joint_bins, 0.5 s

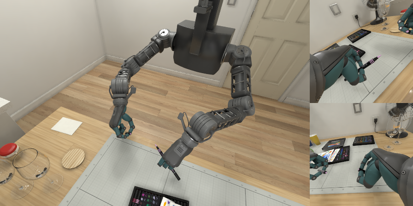R joints 63 20 -48 71 54 -57 56, 735 -42 100, 5 65 -76, 99 -12 -4, 0, tips 18 34 107, 21 55 108, 6 45 63, -11 43 56. L joints 60 21 -39 68 47 -67 21, 742 140 65, 4 -25 -97, -98 16 -8, 2, tips 18 -31 107, 20 -52 109, 6 -45 64, -10 -43 57. Torso joints 158. Base. Camera 1024 237 653, -65 -36 -67, -51 86 3

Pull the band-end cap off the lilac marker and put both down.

132 118 102 117 89 114 139 0 128 128 128 128 128 128 128 128 128 128 128 128 138 120 99 118 97 118 111 0 128 128 128 128 128 128 128 128 128 128 128 128 128 128 128 128
